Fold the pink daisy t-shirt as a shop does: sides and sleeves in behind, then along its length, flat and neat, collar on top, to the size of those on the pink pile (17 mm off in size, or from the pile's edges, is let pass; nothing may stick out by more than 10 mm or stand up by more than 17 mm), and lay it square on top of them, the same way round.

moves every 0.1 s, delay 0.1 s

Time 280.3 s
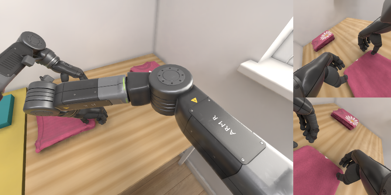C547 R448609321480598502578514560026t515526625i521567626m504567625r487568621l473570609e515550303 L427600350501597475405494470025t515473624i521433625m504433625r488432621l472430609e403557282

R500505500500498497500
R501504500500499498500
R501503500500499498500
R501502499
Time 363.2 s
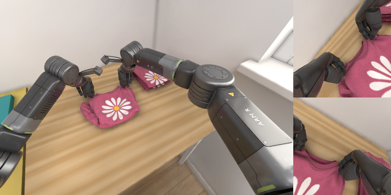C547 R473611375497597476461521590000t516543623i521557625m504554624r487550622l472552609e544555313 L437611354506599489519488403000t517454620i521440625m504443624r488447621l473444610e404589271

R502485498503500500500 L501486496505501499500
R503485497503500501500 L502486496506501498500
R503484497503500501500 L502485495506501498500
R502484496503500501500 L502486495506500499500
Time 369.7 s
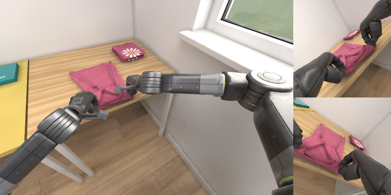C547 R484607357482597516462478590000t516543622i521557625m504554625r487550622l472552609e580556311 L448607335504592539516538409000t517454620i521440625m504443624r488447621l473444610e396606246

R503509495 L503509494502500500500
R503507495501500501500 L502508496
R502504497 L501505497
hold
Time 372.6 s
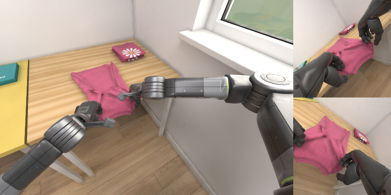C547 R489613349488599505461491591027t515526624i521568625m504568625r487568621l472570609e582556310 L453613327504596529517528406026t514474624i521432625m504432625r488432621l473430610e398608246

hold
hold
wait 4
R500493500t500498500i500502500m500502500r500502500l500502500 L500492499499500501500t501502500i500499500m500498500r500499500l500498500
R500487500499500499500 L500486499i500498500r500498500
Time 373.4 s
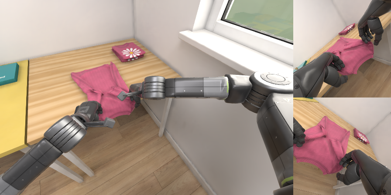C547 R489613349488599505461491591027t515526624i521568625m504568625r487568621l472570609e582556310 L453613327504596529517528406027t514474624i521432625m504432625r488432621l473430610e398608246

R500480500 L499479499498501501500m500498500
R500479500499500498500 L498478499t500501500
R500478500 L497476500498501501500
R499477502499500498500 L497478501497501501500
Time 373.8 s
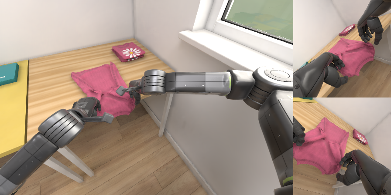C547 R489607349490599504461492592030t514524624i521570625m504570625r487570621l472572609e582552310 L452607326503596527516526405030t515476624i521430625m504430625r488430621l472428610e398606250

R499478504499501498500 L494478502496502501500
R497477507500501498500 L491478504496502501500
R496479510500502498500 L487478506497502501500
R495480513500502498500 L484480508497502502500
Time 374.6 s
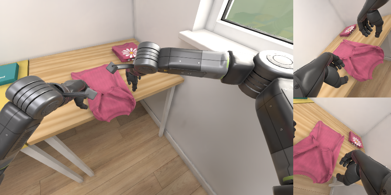C547 R486592357496600503464496593030t515524624i521570625m504570625r487570621l472572609e574543312 L443592331500598518510518402031t515476624i521430625m504430625r488430621l472428610e395595259

R493490517500502498500 L482491510498503501500e490488501
R494492515501502499500e485493502 L485493508498502501500
R497495509e490495501 L490496505499501501500
hold
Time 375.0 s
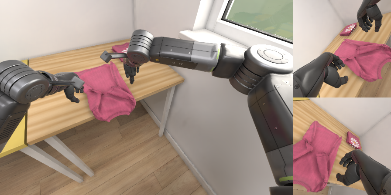C547 R484589363499600503467497594030t515524624i521570625m504570625r487570621l472572609e568541313 L436588335499599514506514401031t515476624i521430625m504430625r488430621l472428610e392591259

R501499499500500500500
hold
hold
Le496495500
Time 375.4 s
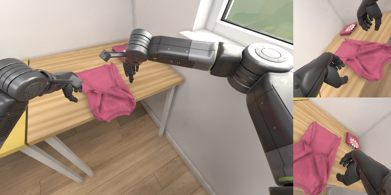C547 R483589365499600503467497594030t515524624i521570625m504570625r487570621l472572609e567540313 L435589335499599514505514401031t515476624i521430625m504430625r488430621l472428610e392590259

L501498499e487485498
R501498499 Le481475496
Le480471495
Le481470495
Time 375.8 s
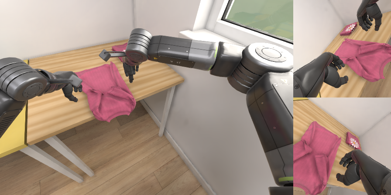C547 R483589365499600503467497594030t515524624i521570625m504570625r487570621l472572609e567540313 L435588335498599514506514401031t515476624i521430625m504430625r488430621l472428610e388585258

Le483471496
Le489479497
hold
hold
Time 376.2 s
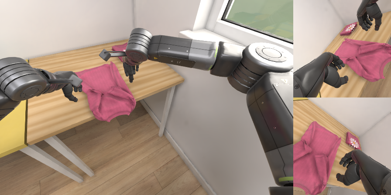C547 R483588365499600503467497594030t515524624i521570625m504570625r487570621l472572609e567540313 L435588335498599514506514401031t515476624i521430625m504430625r488430621l472428610e381574256

hold
hold
hold
B504501500
L501499499 B512504500
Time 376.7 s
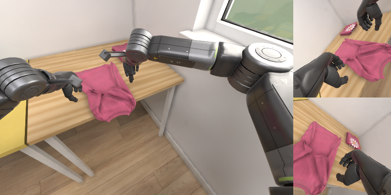C547 R483589365499600503467497594030t515524624i521570625m504570625r487570621l472572609e567540313 L435588335499599514506514401031t515476624i521430625m504430625r488430621l472428610e381574256

B523509500
B534512500
B543515500
B550518500
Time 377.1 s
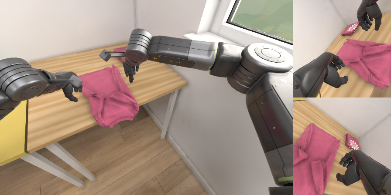C547 R483588365499600503467496594030t515524624i521570625m504570625r487570621l472572609e568541312 L435588336499599514506514401031t515476624i521430625m504430625r488430621l472428610e382574255

B554520499
B558521499
B559521499
B559521500
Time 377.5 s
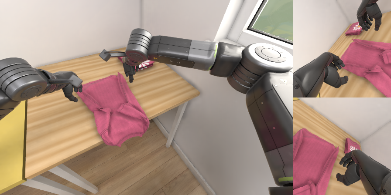C547 R483589365499600503467497594030t514524624i521570625m504570625r487570621l472572609e569540310 L435589336499599514506514401031t515476624i521430625m504430625r488430621l472428610e383574254

B556519500
B551518500
B544516499
B535513499
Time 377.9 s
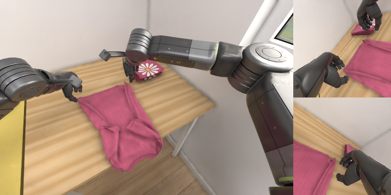C547 R483589364499600503467497594030t515524624i521570625m504570625r487570621l472572609e569540310 L435589335499599514506514401031t515476624i521430625m504430625r488430621l472428610e383574253

B527509500
B516505500
hold
hold
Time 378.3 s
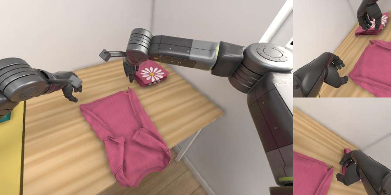C547 R484589364499600503467497594030t515524624i521570625m504570625r487570621l472572609e568540311 L435589335499599514506514401031t515476624i521430625m504430625r488430621l472428610e382574255

hold
hold
hold
hold
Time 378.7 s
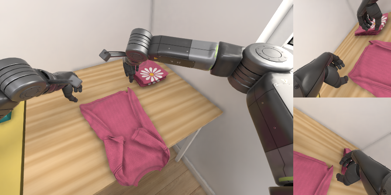C547 R483588365499600503467497594030t515524624i521570625m504570625r487570621l472572609e567540313 L435588335499599514506514401031t515476624i521430625m504430625r488430621l472428610e381574257

hold
hold
hold
hold
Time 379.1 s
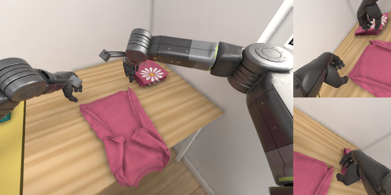C547 R483589365499600503467497594030t515524624i521570625m504570625r487570621l472572609e567540313 L435589335499599514506514401031t515476624i521430625m504430625r488430621l472428610e381574256

hold
R500499500500504500500i500499500m500499500r500499500l500499500 L500499500500503500500
R500499500500508500500 L498499501499507500500
R500499501500511500500t501500500 L497500501499510500500
R500500501500512500500 L496500501499511500500
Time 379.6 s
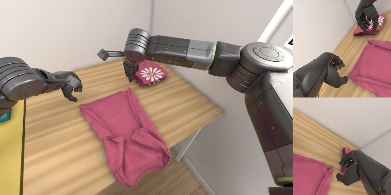C547 R483589365499600503473497596030t515524624i521569625m504569625r487570621l472571609e566540313 L434589336500599513500513401031t515476624i521430625m504430625r488430621l472428610e381574256

R500502502500513500500 L497502501499512500500
R500503502501515500500 L496503502498513500500
R500504503501515500500 L496505502498513500500
R499505503500516500500 L496506503498513500500
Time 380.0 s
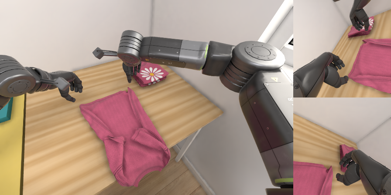C547 R483590366500600504492496600030t515524624i521569625m504569625r487569621l472571609e562540313 L433590336502599511484511402031t515476624i521430625m504430625r488430621l472428610e379574253

R500507504500516500500 L496508502498514500500
R500509503500515500500 L496509503499514501500
R500510503500515500500 L497510502499513501500
R500510503500515500500 L498511502499512501500
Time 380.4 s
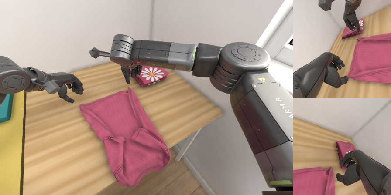C547 R482593368500600503512497599030t515524624i521569625m504569625r487569621l472571609e555541314 L431594338503600508466509406031t515476624i521430625m504430625r488430621l472428610e378574251

R500511503500514500500 L498513502498512500500
R500513503500512500500 L498514503499511500500
R500513503500511500500 L498514503499510501500
R500513504501511500500 L499513502499509501500
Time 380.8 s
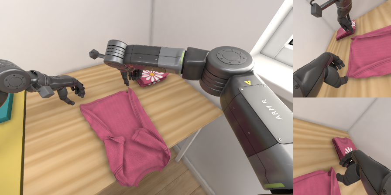C547 R482598369501600503530497595030t515524624i521569625m504569625r487569621l472571609e549543314 L430599339504600506452507413031t515476624i521430625m504430625r488430621l472428610e378575251

R501512503501510500500 L499512501499508501500
R501512503500509500500 L500513501499507500500
R501513503499507501500 L500514501500506500500
R501515502498506501500 L500515501500506501500
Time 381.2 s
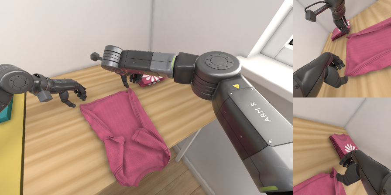C547 R482603371501600503542497591030t515524624i521569625m504569625r487569621l472571609e544546313 L429605340503600504443505418031t515476624i521430625m504430625r488430621l472428610e379577251

R501515502498505501500 L500515501500504501500
R501512502498504501500 L500513501500503501500
R501507501 L501508500500502500500
hold
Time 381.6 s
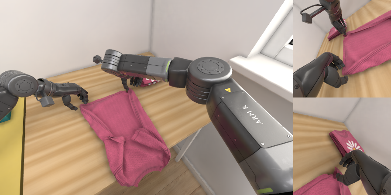C547 R482609372500600500548500588030t515524624i521569625m504569625r487569621l472571609e540550313 L429610340503600504438505422031t515476624i521430625m504430625r488430621l472428610e380579251

R501499499
L501498499
hold
R500500499 L501499499
R499501499 L501500499
R498502499 L501502498
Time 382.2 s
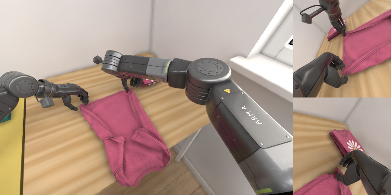C547 R482609372500600500548500588030t515524624i521569625m504569625r487569621l472571609e540550313 L429611340503600504438505422031t515476624i521430625m504430625r488430621l472428610e380580251

R498502499 L501503498
R499503499 L501504498501500499500
R500504499 L501503499
R500505499 L501503498
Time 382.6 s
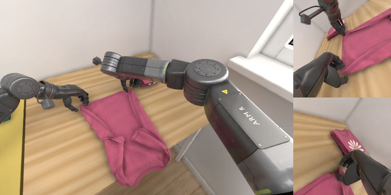C547 R481611372500600500548500588030t515524624i521569625m504569625r487569621l472571609e539551312 L429612340503600504438505422031t515476624i521430625m504430625r488430621l472428610e380581251

R500504499 L501503498
R501503499 L501502499501500500500
hold
hold
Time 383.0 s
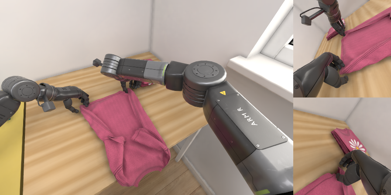C547 R480613372500600500548500588030t515524624i521569625m504569625r487569621l472571609e538552312 L429614339504600505438506422031t515476624i521430625m504430625r488430621l472428610e380581250

L501499499
hold
Rt500502500i500499500m500498500r500498500l500499500 Lt500498500i500503500m500503500r500502500l500502500
Rt500505499i500497499m500499499r500494500l500494500 L502500500t500494499m500502500r500506500l500506500
Rt500501500i500498500m500498500r500498500l500498500 Lt501486497i500507499m500503499
Rt500502500i500499500m500499500r500496500l501496500 L503500501t502479494i500510497m500505498r500505500l500505500
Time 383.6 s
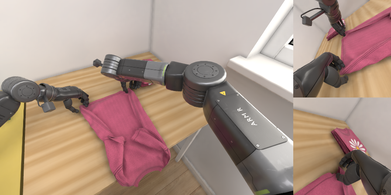C547 R480613372500600500548500588027t515526624i521568625m504568625r487567621l472569609e538552312 L429614340504600505438507422027t515474624i521432625m504432625r488432621l472430610e380581250

Rt500508498i500496499m500498500l501497500 L502499502t502482494i500510497m500506498r500503500
Rt500503500i500496500m500496500l500497500 L503499502t501485494i500509497m500506498r500503500l500503500
Rt500502501r500496500l500496500 Lm500504499r500503500
Rt500500502i500498501m500496501 L503498501t501491497i499507498m500503500l500502500
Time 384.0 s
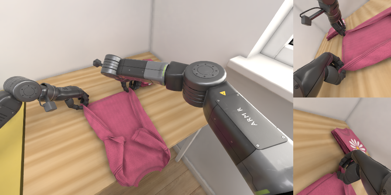C547 R480613372500600500548500588018t515532623i521564625m504565625r487563621l473565609e538552312 L430614340504600505438507422001t517456619i521441623m504438623r488437621l472436610e381582250

Rt500503500i500496500m500496500r500495500l500495500 L503498501m500503500r500502500l500502500
Rt500505500i500495500m500495500 L503498501t501490497i499508498m500504500r500502500l500502500
Rt500505499i500498500m500499500r500496500l500497500 L502499501t501490496i500510497r500503500l500503500
Rt501513496i500494498m500497499l500497500 Lt501489496m501504499
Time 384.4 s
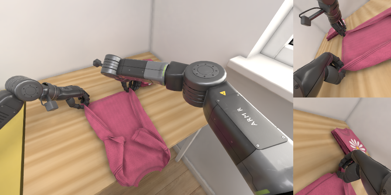C547 R480613372500600500548500588012t515533624i521560625m504560625r487558622l472560609e538552312 L430614341504600505438507422000t517455620i520440624m504440624r488440621l472438610e381582251

Rt502522492i499489496m500494498r500497500l500497500 Lt501488495i500511497m501505499r500502500l500502500
Rt502522490i499488495m501493497 Lr500502500l500502500
Rt502517492i499490496 Li499512496
Rm500496498r500498500l500499500 Lt501486494i499512496m500505498r500502500l500502500
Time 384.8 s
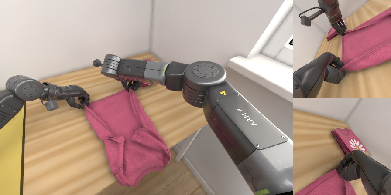C547 R480613372500600500548500588000t516544622i521556624m504556624r487555622l472557609e538552312 L430614341504600505438507422000t517455621i521441625m504441624r488443621l472441610e381582251

hold
Ri500488496l500499500 Li499513496m500505498
Lr500501500l500501500
Rt502515494m501496499l500499500 Lt501485493m500505498r500501500
Li500513495m500506498l500501500
Rt502515493i498488495r500499500l500499500 Lr500501500
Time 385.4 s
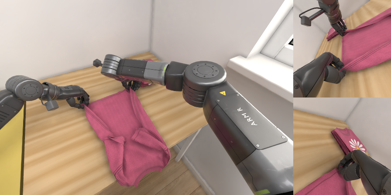C547 R480613372500600500548500588000t516546621i522557625m504555624r487553622l472555609e538552312 L430614341504600505438507422000t517456621i520441625m504443624r488446621l472444610e381582251

Rt502515493i498487495m500495498l500499500 Lt501484493i500514495
Lr500501500l501501500
Rt502515493r500499500
Ri499486495 Lr500501500
R501498500 Lt501483493
R502496501t502516493m501495498l501499500 L501496499
R502493502501499500500 L500493499499500501500m500506498l500501500
R503491502r500499500 L499490499t501483492i499515494r500501500
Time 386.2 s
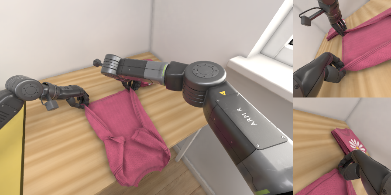C547 R480613372500600500548500588000t516546621i522556626m504555624r487551622l472554609e538552312 L430614341504600505438507422000t517455622i521441626m504443625r488447621l473445610e381582251

R504489503502499499500t502517492i498486494m500494497l500499500 L498489500i499516494m501507497
R504489504502499499500 L497489500
R503488505503499499500 L497488501499500501500
R503490506503498499500 L496489501
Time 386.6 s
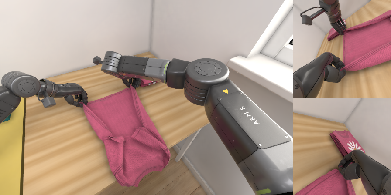C547 R481609373501600502547498588000t516546622i522557626m504555625r487551622l473552609e539550313 L429611341503600504438506422000t517455622i522441626m504443625r488448621l473446610e381580252

R503491507503498498500 L496489502498500501500
R503493507503498498500 L495491502
R502494507504498498500 L495492503499499501500
R501496508504497499500 L494494504
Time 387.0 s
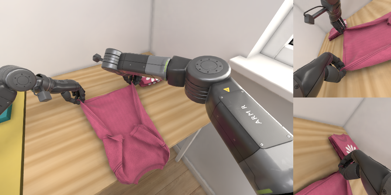C547 R482606376503600506544493589000t516546622i522557626m504555625r487550622l473552609e539549312 L427607342502600502437503422000t518455622i522441626m504443625r488448621l473446610e381578254

R501496509504497499500 L493494505499499501500e500493505
R500496509504497499500 L493495505
R500496509504497498500 L492496506499499501500
R499497509504497498500 L493496506
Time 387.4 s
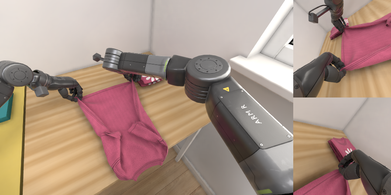C547 R482605380505599511541488590000t515546622i522557626m504555624r487550622l473552609e539548312 L424605344501600501439502421000t518455622i522441626m504443625r488448621l473446610e381576255

R500497509504497499500 L493496507499499501500
R500498509503497499500 L493497507500499501500
R500499508503498499500 L493497507500499501500
R499499507503498499500 L494498505500499501500
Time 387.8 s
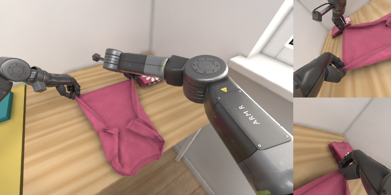C547 R482604384506598516537483591000t515546622i522557626m504555624r487550622l473552609e537548312 L421604347501600500439500420000t518455622i522441626m504443625r488448621l473446610e382575257

R499498506 L495498504l500501500
R500498503501499500500
R501499501501499500500 L500499501500499500500
L501498499
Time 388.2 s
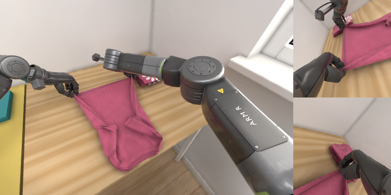C547 R481604387507598519535480592000t515546622i522557626m504555624r487550622l473552609e535549311 L419604349500600500440500420000t518455622i522441626m504443625r488448621l473447610e383574258

L501498499
hold
hold
hold
R502499499
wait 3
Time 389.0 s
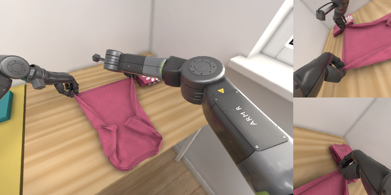C547 R481604387507598519534479592000t515546622i522557626m504555624r487550622l473552609e536549312 L419604349500600500441500419000t518455622i522441626m504443625r488448621l473447610e383574258

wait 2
R500498498500499500500 L501498501
R497497498500497500500 L502497502
R495496498501496500500 L503496504
R494496498501495500500 L504496504
R494496498501495500500 L504496505
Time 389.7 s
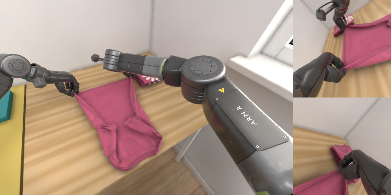C547 R479603387506598520531479593000t515546622i522557626m504555624r487550622l473552609e536549312 L419604350500600500441500419000t518455622i522441626m505443625r488448621l473447610e384574259

R493496498501495500500 L505496506
R493496498502495500500 L505496507500501501500
R493496498502494499500 L506496507
R493497499502493499500 L507496507
